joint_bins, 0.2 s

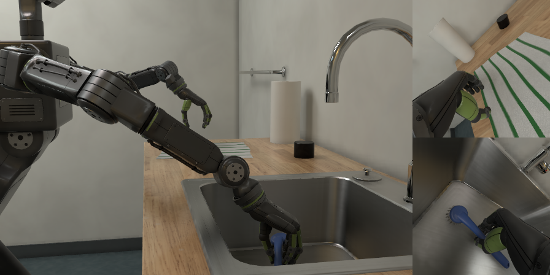R joints 78 48 -119 49 -82 20 -162, 614 -476 778, 0 0 -100, 98 -18 0, 6, tips 16 34 124, 22 53 126, 4 56 125, -12 57 121, -28 51 109. L joints 68 57 -64 111 57 -74 44, 520 237 986, -1 0 -100, -99 13 1, 46, tips 15 -16 124, 21 -77 125, 4 -77 125, -12 -78 122, -28 -80 109. Torso joints 431. Camera 341 -1313 1174, 14 98 -15, 99 -14 -1

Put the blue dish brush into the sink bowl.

129 128 126 130 125 128 132 0 128 128 128 128 128 128 128 128 128 128 128 128 128 128 128 128 128 128 128 128 128 128 122 128 128 128 128 128 128 128 128 128 128 128 128 128 128 128 128
